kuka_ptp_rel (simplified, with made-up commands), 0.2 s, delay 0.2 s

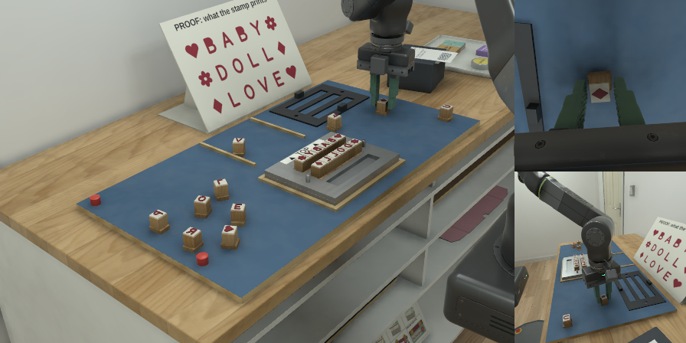R joints 27 48 77 0 55 56, 522 -312 40, 0 0 -100, -99 -12 0, 28. Torso joints 459. Camera -111 864 604, 57 -67 -48, -77 -63 -4

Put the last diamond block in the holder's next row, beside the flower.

PTP_REL {A1 0.03, A2 0.11, A3 -0.13, A4 0.00, A5 0.03, A6 -0.03}
GRIP(0.0)
